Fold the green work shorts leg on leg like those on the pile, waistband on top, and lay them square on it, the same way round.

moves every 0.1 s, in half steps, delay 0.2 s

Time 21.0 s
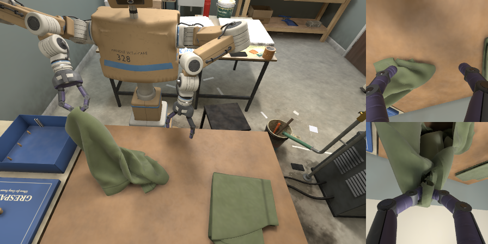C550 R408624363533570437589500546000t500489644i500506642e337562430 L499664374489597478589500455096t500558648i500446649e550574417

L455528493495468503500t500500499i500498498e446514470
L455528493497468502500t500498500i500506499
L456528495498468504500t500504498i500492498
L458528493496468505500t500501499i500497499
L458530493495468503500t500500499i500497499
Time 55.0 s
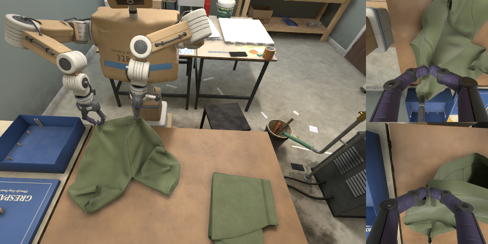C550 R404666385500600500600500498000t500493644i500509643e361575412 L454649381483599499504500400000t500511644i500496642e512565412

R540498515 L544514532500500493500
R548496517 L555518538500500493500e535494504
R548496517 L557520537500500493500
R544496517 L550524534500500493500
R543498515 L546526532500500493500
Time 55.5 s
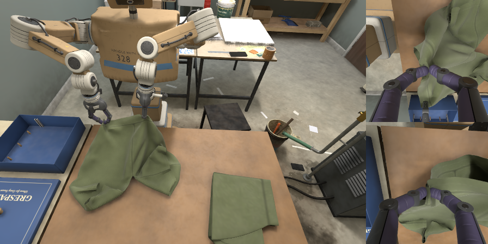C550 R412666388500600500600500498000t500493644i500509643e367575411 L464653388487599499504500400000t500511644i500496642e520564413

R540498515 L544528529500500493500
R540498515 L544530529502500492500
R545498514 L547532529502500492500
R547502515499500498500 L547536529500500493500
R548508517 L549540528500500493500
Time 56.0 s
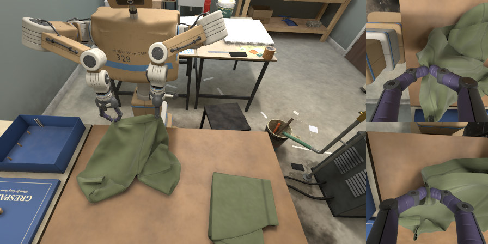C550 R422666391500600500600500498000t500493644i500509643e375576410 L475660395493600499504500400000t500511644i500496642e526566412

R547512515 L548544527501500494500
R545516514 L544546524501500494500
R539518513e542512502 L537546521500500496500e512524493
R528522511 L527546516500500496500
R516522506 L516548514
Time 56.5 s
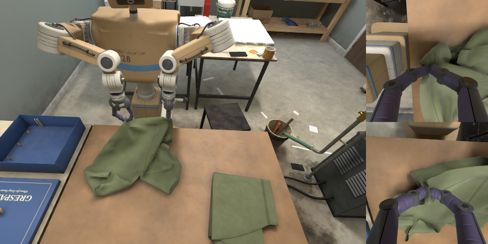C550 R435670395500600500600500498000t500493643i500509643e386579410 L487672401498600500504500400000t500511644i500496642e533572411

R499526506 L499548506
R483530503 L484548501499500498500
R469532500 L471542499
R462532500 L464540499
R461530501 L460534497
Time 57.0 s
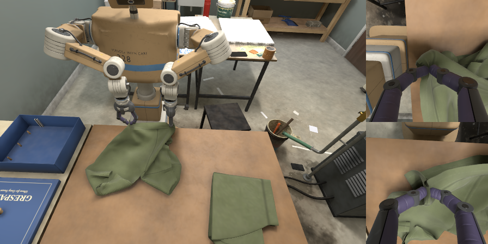C550 R436678396500600500600500498000t500493643i500509643e389583409 L488686402500600500504500400000t500511644i500496642e531580407

R461528501 L460530497
R458526501 L458526498
R455524500 L457526499
R455522500 L456522497
R454522498 L453520497
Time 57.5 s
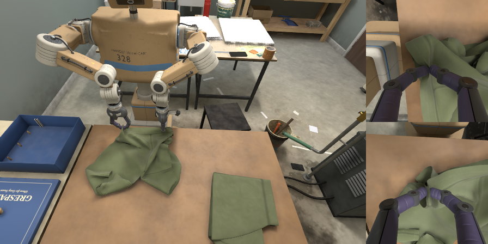C550 R425687395501600500600499498000t500493643i500509643e379589407 L477696401500600500504500400000t500511644i500496642e518590403

R451522498e466508498 L450518496e451518501
R448520497 L448514497
R444516498 L446510497
R446514497 L446506497
R466508498 L466502498
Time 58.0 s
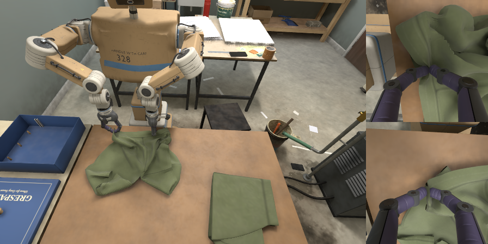C550 R412693394501600500600499498000t500493643i500509643e368591406 L464701399500600500504500400000t500511644i500496642e505595403

hold
R501496502
hold
hold
hold
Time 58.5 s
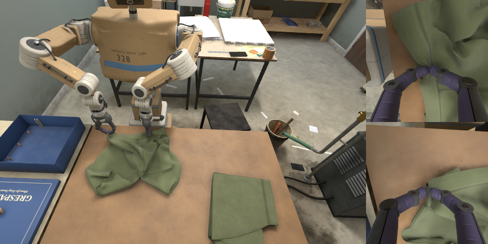C550 R407694393501600500600499498000t500493643i500509643e365592407 L459701399500600500504500400000t500511644i500496642e501596403

hold
R501496502
hold
hold
hold
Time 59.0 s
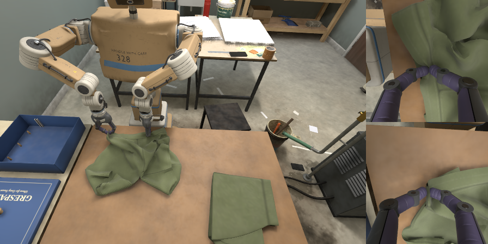C550 R407694393501600500600499498000t500493643i500509643e365592407 L459701399500600500504500400000t500511644i500496642e501596403

hold
Lt500485493i500518490
Lt500500499i500498500
Lt500510502i500484504
Lt500512502i500481504
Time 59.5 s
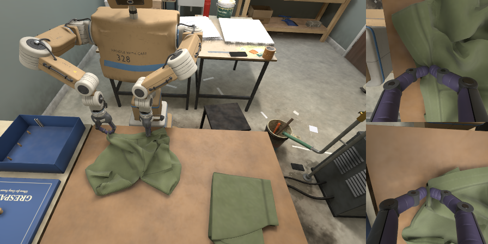C550 R407694393501600500600499498000t500493643i500509643e365592407 L459701399500600500504500400000t500512644i500495643e501596403

Lt500511502i500483503
Lt500504501i500493501
hold
L502494503500498500500t500503500i500497500
L505476504500490500500
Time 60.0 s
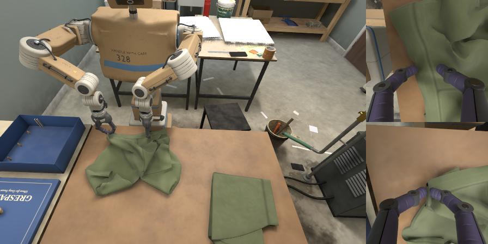C550 R407694393501600500600499498000t500493643i500509643e365592407 L459701399500600500504500400030t500523646i500477646e501596403

L508456505500480500500t500505500i500495500
L509446506500474500500
L509450506500472500500t500504500i500495500
L510458505500472500500i500497500
L511468507500474500500t500503500i500497500
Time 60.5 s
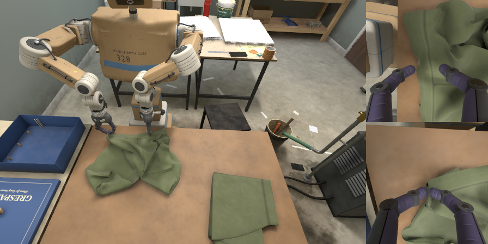C550 R407694393501600500600499498000t500493643i500509643e365592407 L461693400500600500519500402040t500529646i500472647e504592403

L511476507500474500500
L511482507502472499500t500502500i500498500
L514486508502472499500i500498500e510492501
L514486508500472500500t500502500i500498500
L514486508500472500500i500498500
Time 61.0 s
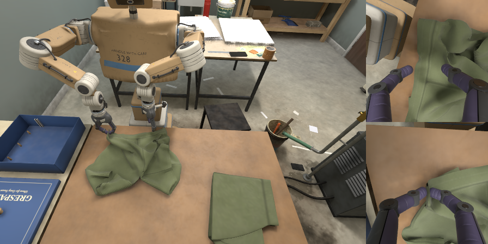C550 R407694393501600500600499498000t500493643i500509643e365592407 L464686401500600500543500410047t500532646i500469647e509588403

L516488506500472500500t500502500i500498500
L517488508500470500500
L517490508500470500500t500502500i500498500
L517490508500472500500
L517490508500472500500t500502500i500498500
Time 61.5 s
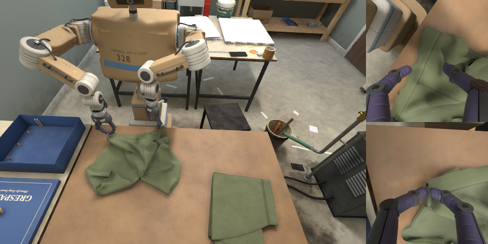C550 R407694393501600500600499498000t500493643i500509643e365592407 L468683402500600500565500424052t500535646i500466647e513586404

L517490508500470500500
L519492507500470500500i500498500
L520492509502470499500t500501500
L520492509502470499500t500501500
L521492510500470500500
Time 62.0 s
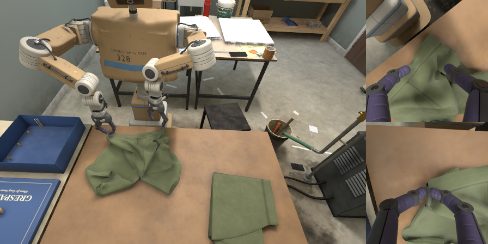C550 R407694393501600500600499498000t500493643i500509643e365592407 L473681404500600500585500447056t500537646i500464646e520586404

L523494509500470500500t500501500i500499500
L523494509500470500500e521496503
L521494508500470500500e519494504
L521496508500470500500
L524496508500468500500
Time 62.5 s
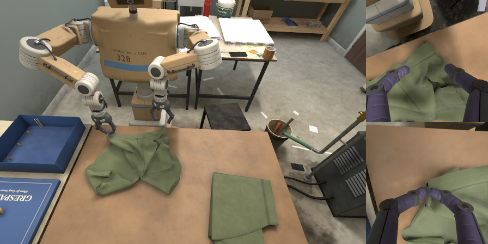C550 R407694393501600500600499498000t500493643i500509643e365592407 L478680406500600500596500472058t500538646i500463646e525585405

L525496510500468500500
L524496511500470500500
L514498508500480500500
hold
hold
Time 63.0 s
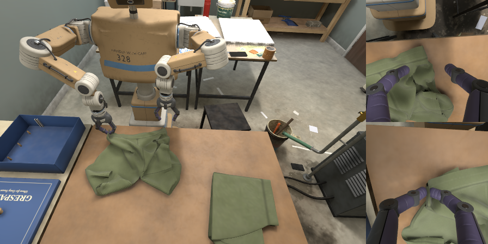C550 R407694393501600500600499498000t500493643i500509643e365592407 L484680407500600500600500497058t500538646i500463646e531585406

hold
hold
hold
L495518503500494500500t500499500i500501500
L490540504500486500500
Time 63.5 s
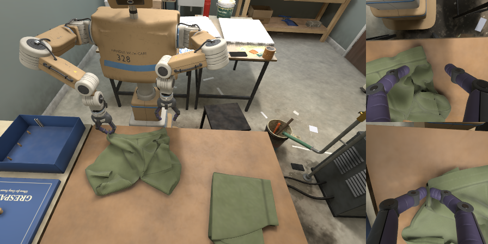C550 R407694393501600500600499498000t500493643i500509643e365592407 L484680407500600500600500498058t500538646i500463646e531586406

L487556501500478500500t500495499i500507499
L484562501500476500500t500497500i500503500
L485560502500478500500t500494499i500509499
L489552505497482499500t500500501i500499501
L493534504498490501500
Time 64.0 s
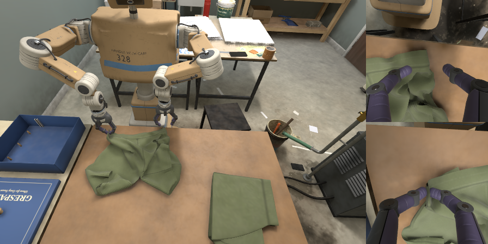C550 R407694393501600500600499498000t500493643i500509643e365592407 L481693407500600501599500513050t500534646i500467646e527595403

L497524502i500497501e494514499
L500522500i500499500
L501524502
L499522503
L499518503
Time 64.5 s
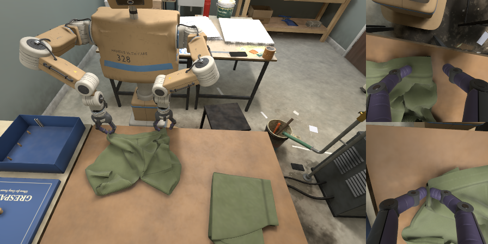C550 R407694393501600500600499498000t500493643i500509643e365592407 L480703407500600500598500520051t500534646i500467647e524603402

L501510502
hold
hold
Li500499501
Lt500494500i500504501
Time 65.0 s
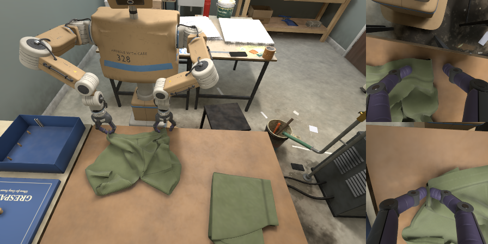C550 R407694393501600500600499498000t500493643i500509643e365592407 L480705407499600500598501519050t500534646i500467646e524605402

hold
Lt500494500
Lt500496499i500505500
Li500505500
Li500505500
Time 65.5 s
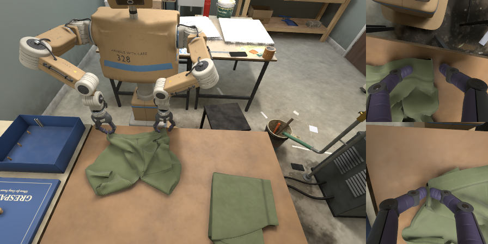C550 R407694393501600500600499498000t500493643i500509643e365592407 L480705407499600500598501519043t500528646i500469646e524605402

L502502503i500505500
Lt500497500
Lt500491498i500513497
Lt500498500i500504500
Lt500491497i500515496
